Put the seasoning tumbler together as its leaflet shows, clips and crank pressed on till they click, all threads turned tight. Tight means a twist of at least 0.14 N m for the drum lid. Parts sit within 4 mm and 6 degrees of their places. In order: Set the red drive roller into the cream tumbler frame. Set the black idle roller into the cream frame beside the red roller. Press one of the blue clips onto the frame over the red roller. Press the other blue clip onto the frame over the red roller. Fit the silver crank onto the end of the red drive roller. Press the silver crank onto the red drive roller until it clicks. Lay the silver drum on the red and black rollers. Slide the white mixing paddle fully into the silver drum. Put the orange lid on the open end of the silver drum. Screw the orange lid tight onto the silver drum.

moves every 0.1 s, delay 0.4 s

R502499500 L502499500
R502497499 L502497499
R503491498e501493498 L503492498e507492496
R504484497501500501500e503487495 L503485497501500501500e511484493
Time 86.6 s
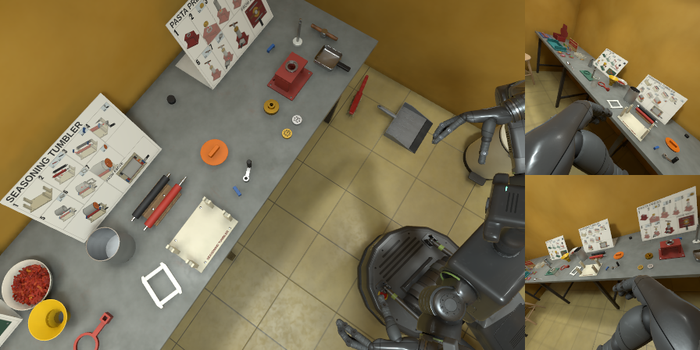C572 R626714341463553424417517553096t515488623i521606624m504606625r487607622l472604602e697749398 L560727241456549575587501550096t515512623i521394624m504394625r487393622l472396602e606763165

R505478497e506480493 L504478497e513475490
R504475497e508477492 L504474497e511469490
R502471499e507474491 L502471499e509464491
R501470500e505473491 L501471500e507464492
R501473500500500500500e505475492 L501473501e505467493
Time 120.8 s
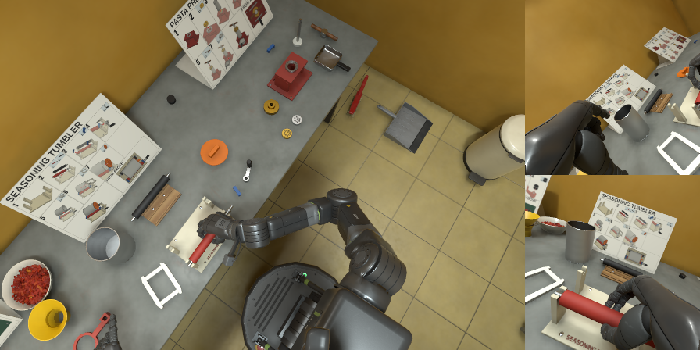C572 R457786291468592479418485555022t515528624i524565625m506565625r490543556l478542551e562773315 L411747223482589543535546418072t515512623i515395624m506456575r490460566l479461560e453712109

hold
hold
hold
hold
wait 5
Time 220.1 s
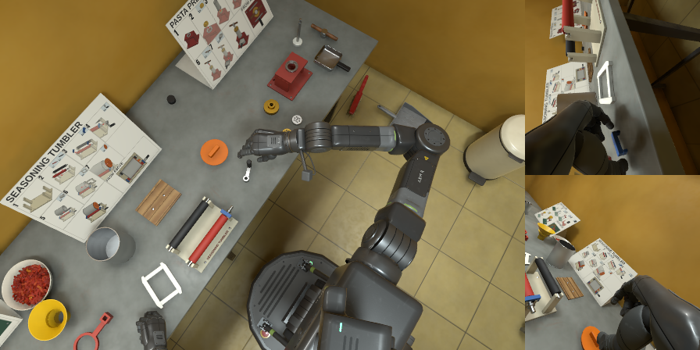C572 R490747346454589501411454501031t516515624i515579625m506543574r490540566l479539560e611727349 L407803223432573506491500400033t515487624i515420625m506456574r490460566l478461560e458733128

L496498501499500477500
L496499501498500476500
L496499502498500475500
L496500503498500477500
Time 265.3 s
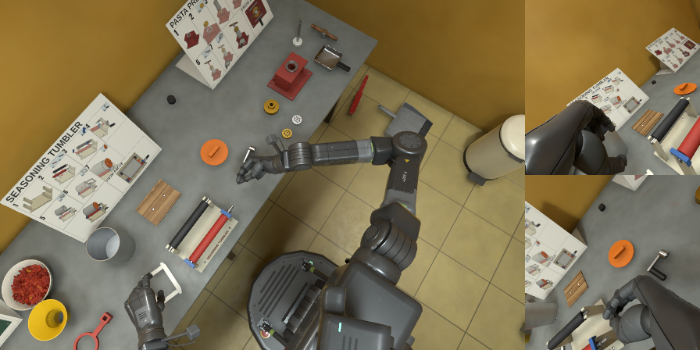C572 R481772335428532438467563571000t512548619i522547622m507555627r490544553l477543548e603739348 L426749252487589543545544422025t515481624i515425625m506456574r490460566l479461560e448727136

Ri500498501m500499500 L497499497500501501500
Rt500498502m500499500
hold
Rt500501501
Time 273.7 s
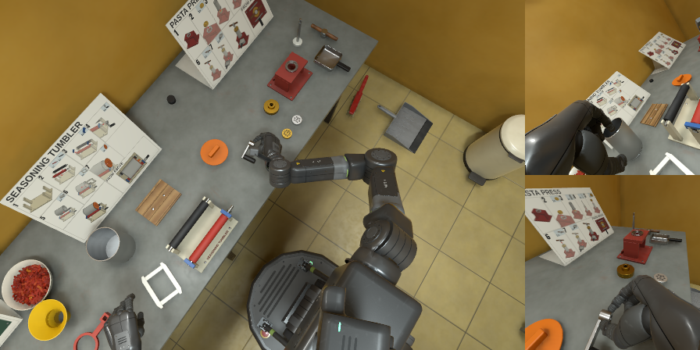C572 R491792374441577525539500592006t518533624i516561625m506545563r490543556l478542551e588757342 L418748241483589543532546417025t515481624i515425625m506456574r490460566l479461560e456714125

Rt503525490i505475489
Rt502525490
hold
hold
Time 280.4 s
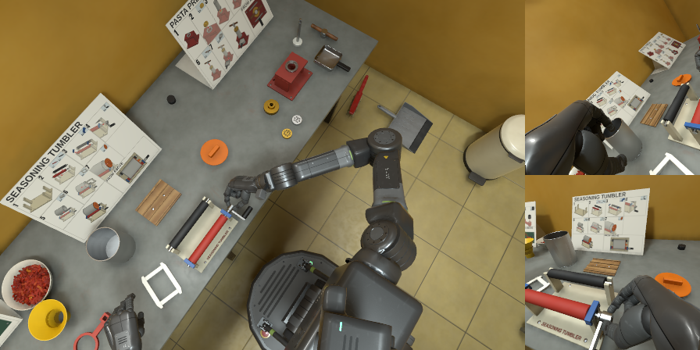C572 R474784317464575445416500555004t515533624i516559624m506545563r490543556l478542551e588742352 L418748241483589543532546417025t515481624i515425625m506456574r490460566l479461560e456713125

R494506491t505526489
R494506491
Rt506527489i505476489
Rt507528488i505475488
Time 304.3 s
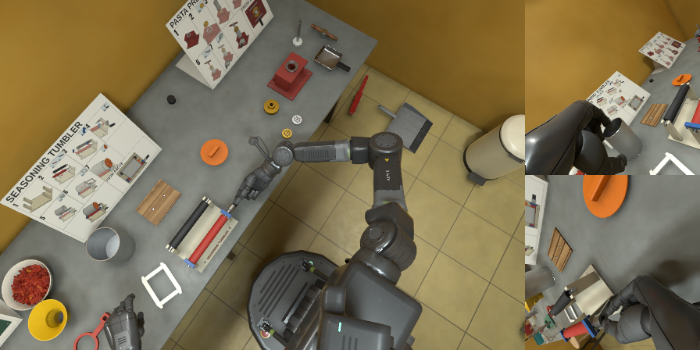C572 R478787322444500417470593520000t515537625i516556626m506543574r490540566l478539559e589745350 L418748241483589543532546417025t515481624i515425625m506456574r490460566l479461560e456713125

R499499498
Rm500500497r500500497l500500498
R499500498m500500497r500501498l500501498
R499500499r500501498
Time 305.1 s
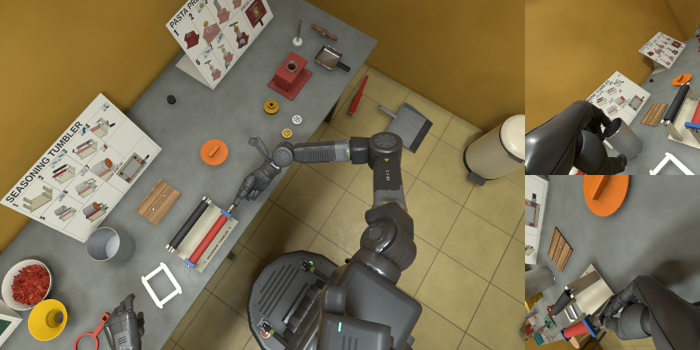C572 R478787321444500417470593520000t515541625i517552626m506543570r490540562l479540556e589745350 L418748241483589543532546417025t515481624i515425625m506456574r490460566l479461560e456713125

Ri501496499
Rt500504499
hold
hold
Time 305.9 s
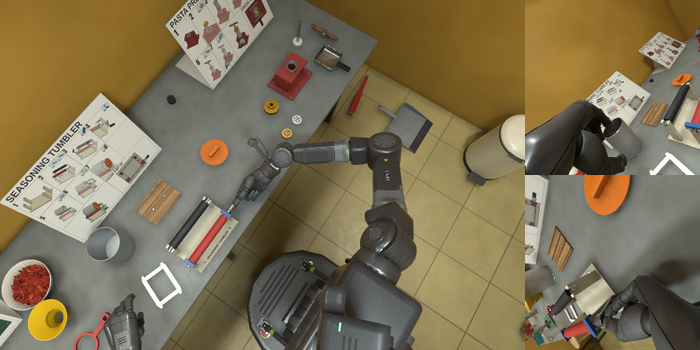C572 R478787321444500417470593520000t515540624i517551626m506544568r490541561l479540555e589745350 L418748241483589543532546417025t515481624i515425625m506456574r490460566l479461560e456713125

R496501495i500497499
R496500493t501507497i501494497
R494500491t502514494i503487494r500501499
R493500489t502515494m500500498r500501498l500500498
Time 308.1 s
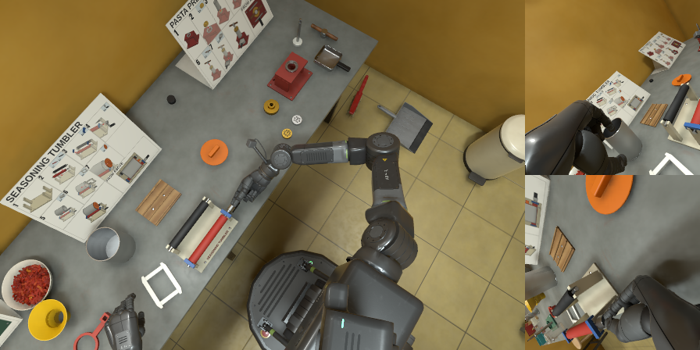C572 R476787320444499417469593520000t512540624i518548625m506545564r490543557l478541552e587746350 L418748241483589543532546417025t515481624i515425625m506456574r490460566l479461560e456713125

Rt503506499i501496499m500500501r500500501l500500501
hold
Rt503504499i501496499m500500499r500499500l501500500
Ri501497499m500500501r500499501
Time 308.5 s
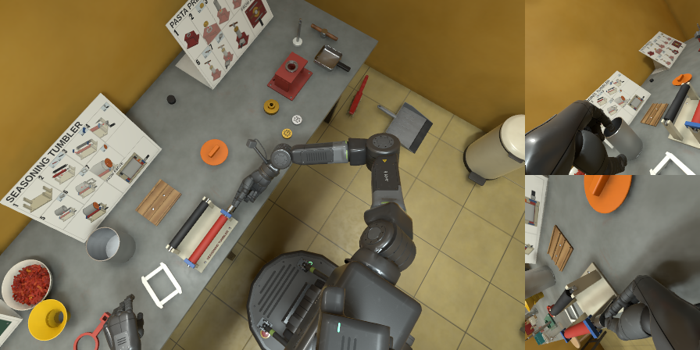C572 R477788320444500417470593520000t512540625i517551625m506544567r490542559l478540553e588746349 L417748240483589543532546418025t515481624i515425625m506456574r490460566l479461560e456713125

Ri500497499m500500502l501500501
Rt502503498i500498499m500500502r500500501l500500501
Rt502501499i500501500m500500502r500500502l500499502
Rm500500503r500500503l500499502
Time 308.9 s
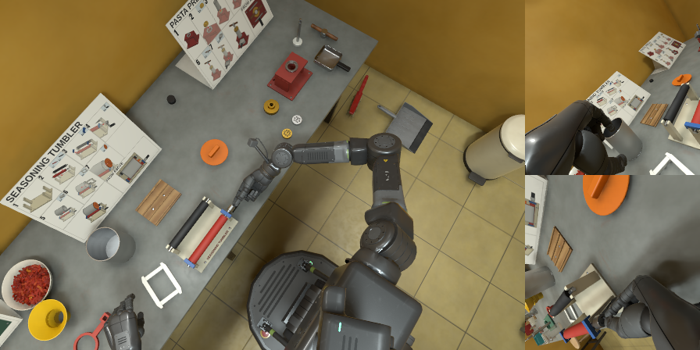C572 R478788321444500417470593520000t512541625i518551626m506544568r490541561l479540555e589746350 L418748241483589543532546418025t515481624i515425625m506456574r490460566l479461560e456713125

Rt502503499l500500502
hold
Rt502503499
Rt502497500i499508502m500500501r500499501l501500501
Rt502488500i498518502
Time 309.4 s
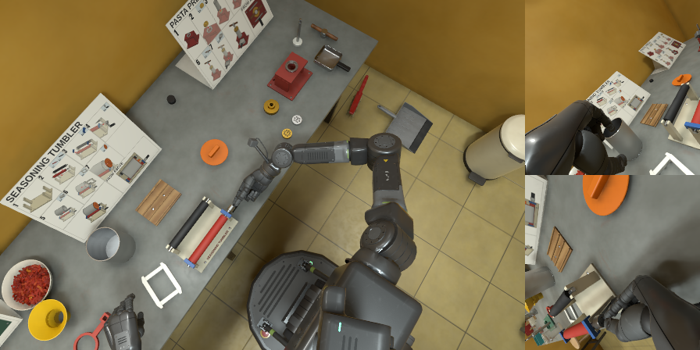C572 R478788321444500417470593520000t513539624i518549625m506544572r490541564l479539558e589746350 L418748241483589543532546417025t515481624i515425625m506456574r490460566l479461560e456713125

Rt502484500i498524502m500500501
Rt500488500i498515499r500500501
Rt500494500i499506499
Ri499500499
hold
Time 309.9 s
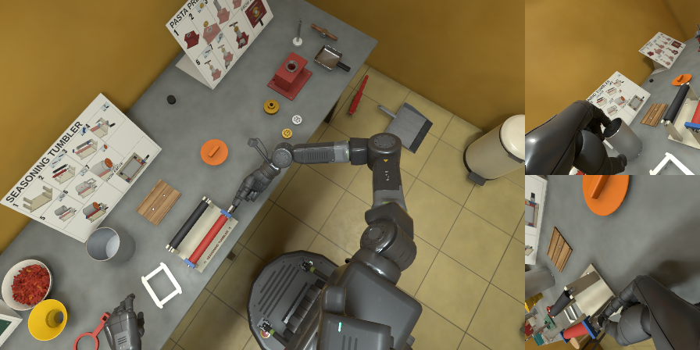C572 R478788321444500417470593520005t514532624i517560627m506544573r490540566l479539559e589746350 L418748241483589543532546417025t515481624i515425625m506456574r490460566l479461560e456713125

hold
Rt500501500
hold
hold
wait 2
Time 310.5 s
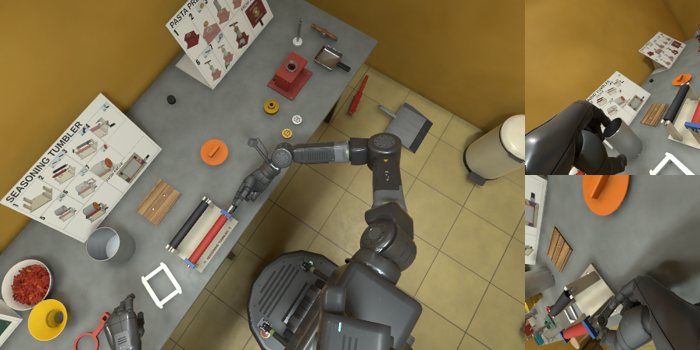C572 R478788321444500417470593520018t515524624i515570626m506544574r490540566l479539559e589746350 L418748241483589543532546417025t515481624i515425625m506456574r490460566l479461560e456713125

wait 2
R499499498
R497499496
R495498493
R494497492
R495497492
R496498494
R498499496
hold
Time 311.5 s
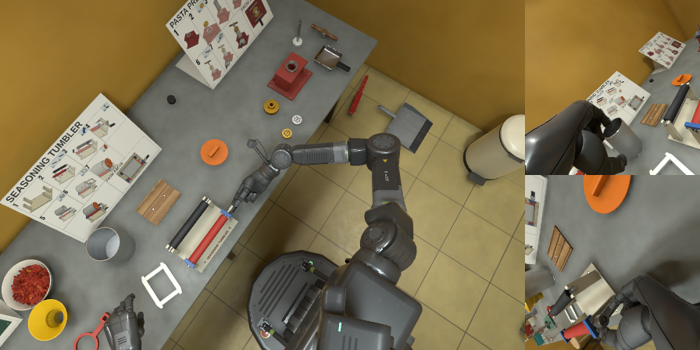C572 R477788320444500417470593520018t515524624i515570626m506544574r490540566l479539559e588746350 L418748241483589543532546417025t515481624i515425625m506456574r490460566l479461560e456713125

hold
Rt500503500i500496500
Rt500505500i500494500
Rt500505500i500494500
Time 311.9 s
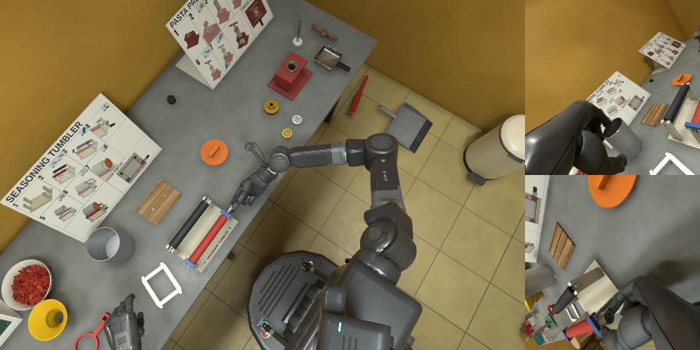C572 R475787317444500417470593521018t515524624i515570626m506544574r490540566l479539559e587747350 L418748241483589543532546417025t515481624i515425625m506456574r490460566l479461560e456713125

Rt500505500i500492499m500500501
Rt500504500
Rt501504499i501493498
Rt501511497i502487496m500500498r500500497l500500498
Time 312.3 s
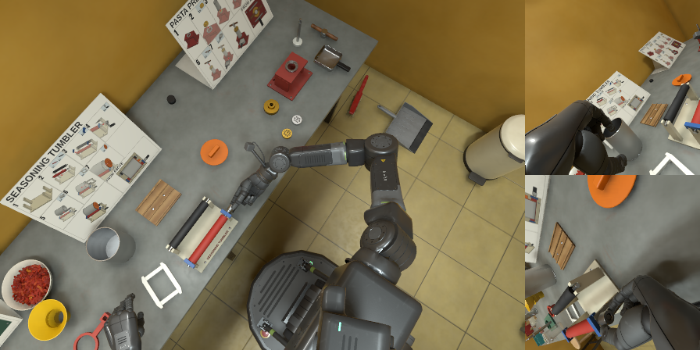C572 R475787317444500417470593521014t515527624i515568626m506544574r490540566l479539559e587747350 L418748241483589543532546417025t515481624i515425625m506456574r490460566l479461560e456713125

Rt502518494i504481493m500500497
Rt502519493i504480492m500500497r500500497l500500497
Rt501513496i502487496m500500497r500500497
Rt501515495i501485495m500500497r500500497l501501498
Rt501511496i500488496m500500497r500500497l501501498
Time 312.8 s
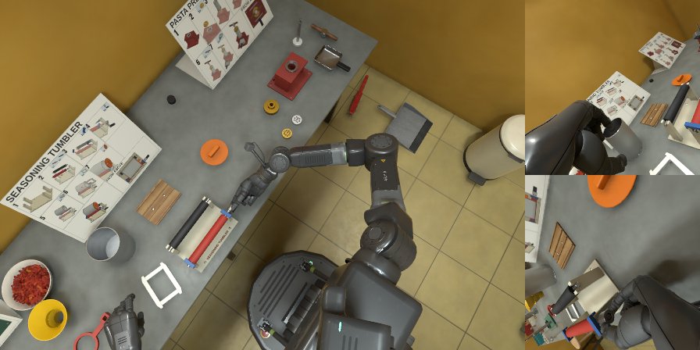C572 R475787317444500417470593521007t515530624i515562625m506544574r490540566l479539559e587747350 L418748241483589543532546417025t515481624i515425625m506456574r490460566l479461560e456713125

Rm500500497r500500497l500501498
R500500500m500500497l500500498
R501500501t502512497m500500497r500501497l500500498
R502499502
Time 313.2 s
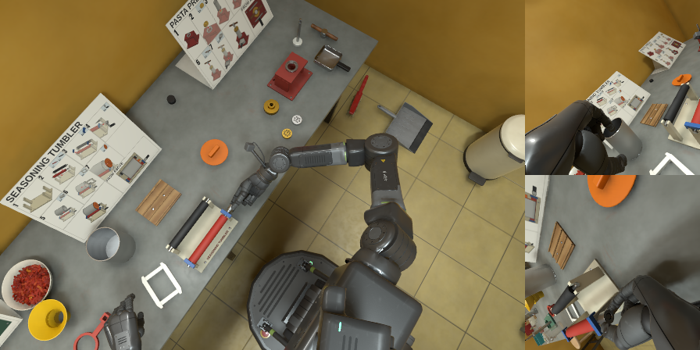C572 R475787317444500417470593520006t515531624i517561625m506544570r490540561l479540556e587747350 L418748241483589543532546417025t515481624i515425625m506456574r490460566l479461560e456713125

R503499504m500500497l500501498
R503499504t501509498i501492498m500501498r499501499
R502499504t500508498i501493498m500501498
Rt500509497i501491497r499502499
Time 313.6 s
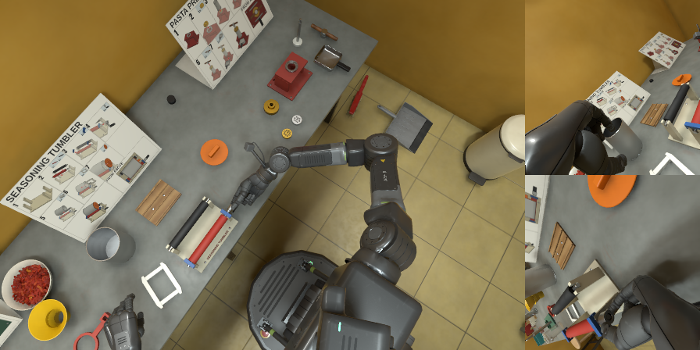C572 R475787317444500417470593520007t515530624i516560625m506544566r490540558l479540553e587747350 L418748241483589543532546417025t515481624i515425625m506456574r490460566l479461560e456713125

Rt501511497i502488496
Rt501513496i502486495
Rt502515495i503485494
Rt502517495i503483494
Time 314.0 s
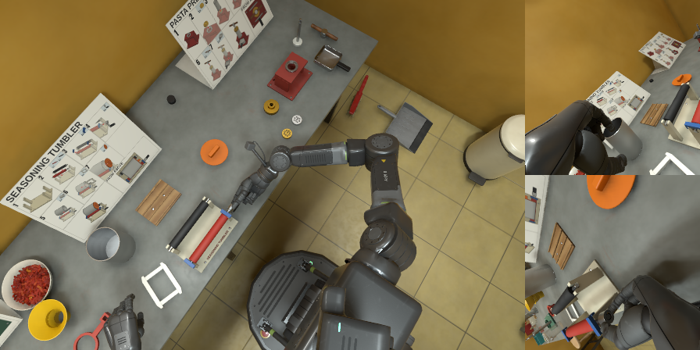C572 R475787318444500417470593520008t515530624i515561625m507545563r490542556l478541551e587747350 L418748241483589543532546418025t515481624i515425625m506456574r490460566l479461560e456713125

Rt501509498i502491498
R501500502t500499500i499500500
R500500501i500501500
R500500500t500498500i500502500
R499499499t500498500i500502500
Rt500498500i499503500
Rt500496500i499505500m500499504r500499504l500500502
Rt500497500l500499503
R503499503i500503500m500499508r501497504l501498506
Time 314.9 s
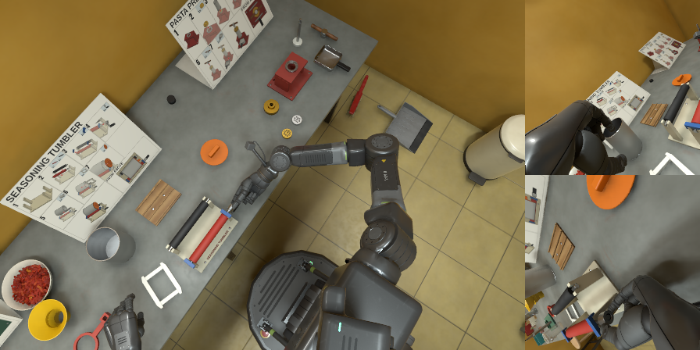C572 R476787318444500417470593520010t515528624i516563625m507545563r490543556l478541551e587747350 L418748241483589543532546417025t515481624i515425625m506456574r490460566l479461560e456713125

R505499507m500500505r500499505
R509497513i500501500m500501504r500499505l500500503
R513493518m500500502r500501503l500500502e510489503
R516486522m500500502r500500502l500500502
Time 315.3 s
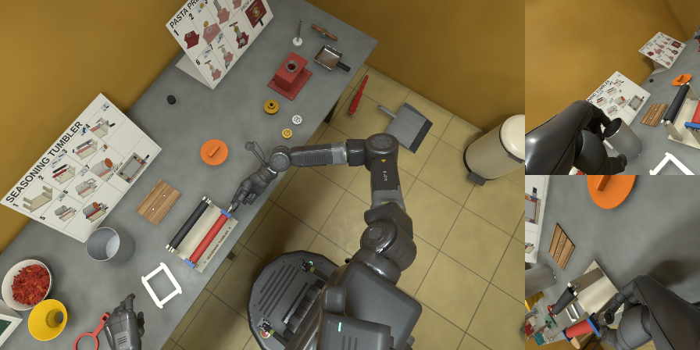C572 R475787318444500417470593520016t515525624i515568625m507544566r490542559l478541554e587747350 L418748241483589543532546417025t515481624i515425625m506456574r490460566l479461560e456713125

R517479524m500500502r500500502
R515473521m500500502
R512470517
R508472511
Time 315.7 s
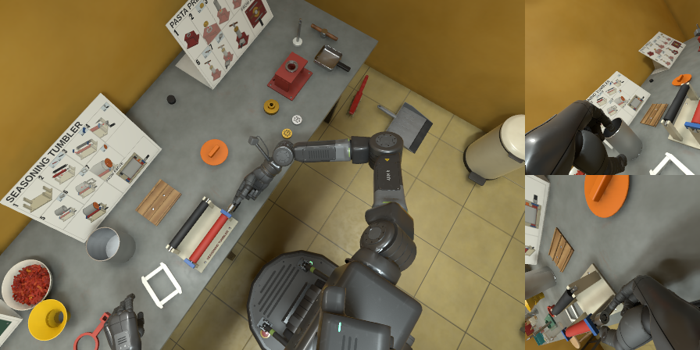C572 R478786322444500417470593520017t515524624i515569626m507544571r490540564l478540558e590745350 L418748241483589543532546417025t515481624i515425625m506456574r490460566l479461560e456713125

R505478507
R502487503
R501493501
hold
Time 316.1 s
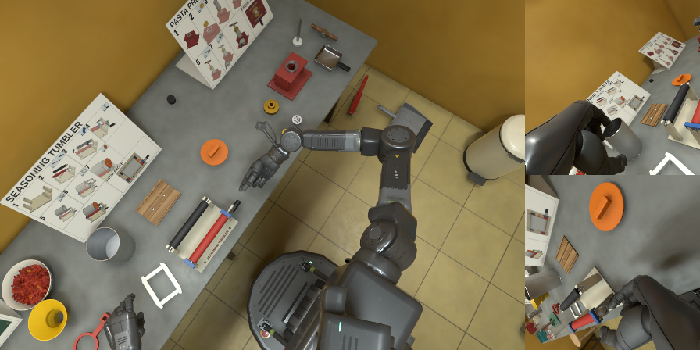C572 R484775331444500417470593521017t515524624i515570626m507543574r490540566l478540559e595738352 L418748241483589543532546417025t515481624i515425625m506456574r490460566l479461560e456713125

R500499500
hold
hold
Rt500496501i500505501m499500505
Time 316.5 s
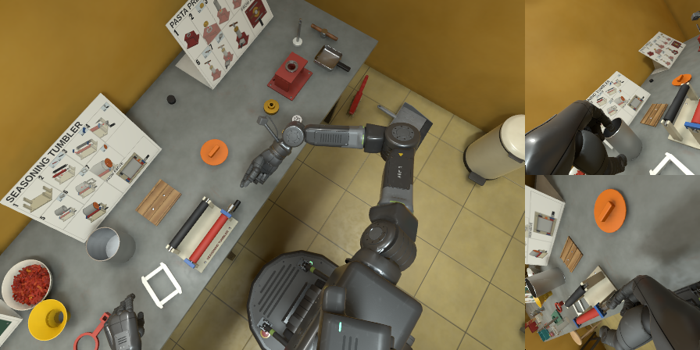C572 R485771332444500417470593520017t515524624i515570626m507543574r490540566l478540559e597735352 L418748241483589543532546417025t515481624i515425625m506456574r490460566l479461560e456713125

Rt499485502i502516502m498504522
Rt500473501i505526501m498527543
Rt500470498i508528498m500551544
Rt500478497i506519497m501552526
Rm501537506
Rt500496499m501517500
hold
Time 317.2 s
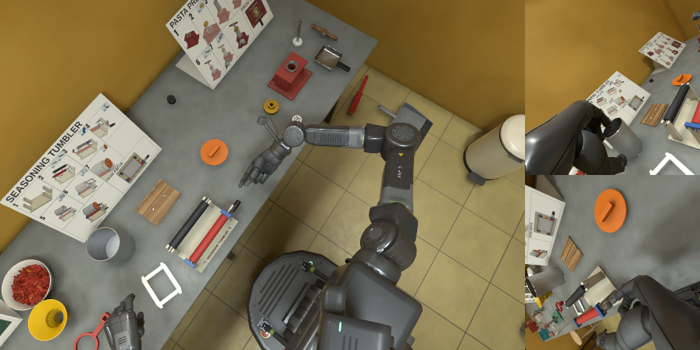C572 R485771332444500417470593520033t515515626i516581627m505544590r490540566l478540559e597735352 L418748241483589543532546417025t515481624i515425625m506456574r490460566l479461560e456713125

Rt500502501i501498501m500496500
R498499499503499501500t500508502i500492501m500489500
R495498498506497502500t500512501i500489500m500489500
R491497497512494504500t500513501i500490500m500488500
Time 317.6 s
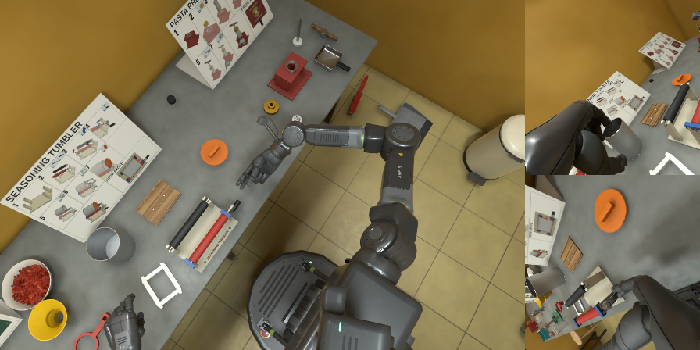C572 R485771332444500417470593520096t515488623i523604625m506604625r490540566l478540559e597735352 L418748241483589543532546417025t515481624i515425625m506456574r490460566l479461560e456713125

R488497496517492506500i500491499m500488500
R484496494522490508500i500489500m500488500
R481495492525488509500t500503498i500489500m500488500
R480494491527487510500t500507499i500488500m500488500
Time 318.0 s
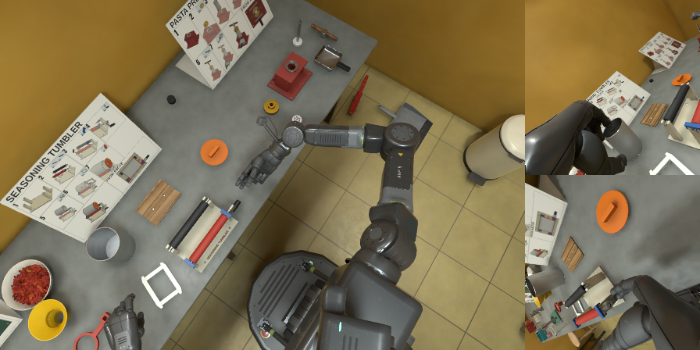C572 R484771332445502416468592523086t515494624i523595626m506596625r490540566l478540559e596735353 L418748241483589543532546417025t515481624i515425625m506456574r490460566l479461560e456713125

R480495491528487510500t500510500i500488500m500493500
R481495491527487510500t500511500i500495500m500495500
R481495490527487510500t500511500i500496500m500496500
R481494490527488510500t500502500m500499500e482499503
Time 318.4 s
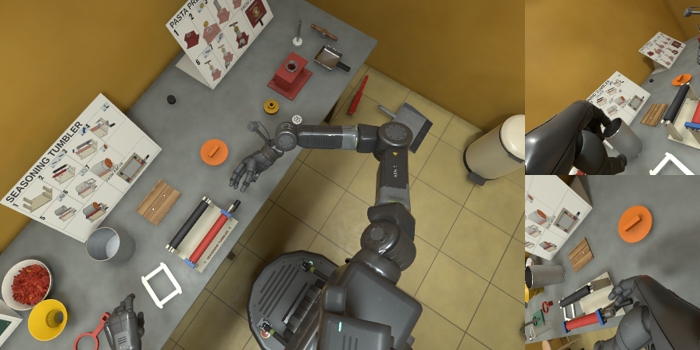C572 R479770329455520413455579541062t515504625i523582626m506581626r490540566l478540559e591736354 L418748241483589543532546417025t515481624i515425625m506456574r490460566l479461560e456713125

R481494490528488511500t501509498i500493498m500493498r500500499l501500499
R480495489527487510500t500502500i500499500m500499500r500500499l500499500
R479496488527487510500t500502500i500499500m500499500r500500499
R474495486527487510500t501515497i499494499m500494498r500500499l500500499
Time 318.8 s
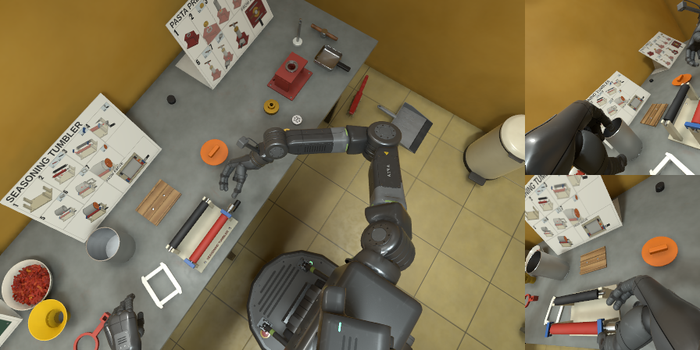C572 R472770326466546418437554556040t515517625i523572626m506572626r490540566l478540559e583737354 L418748241483589543532546417025t515481624i515425625m506456574r490460566l479461560e456713125

R469494483527486510500t500502500i500502500m500502500r500500501l501500500
R460494479527485510500m500503501r500500501
R454494476526485510500i501505501l500500501
R450493474526485510500e446503490
